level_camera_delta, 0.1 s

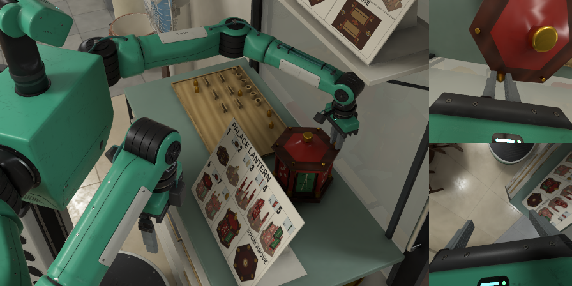R -111 756 561, 0 100 0, 31 0 95, 110. L 351 1040 1059, 1 100 0, -38 0 93, 17. Base. Camera 2064, -1 70 72, 100 2 0

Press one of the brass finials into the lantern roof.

R500500500500500500500 L500506500500500500483 B500500500
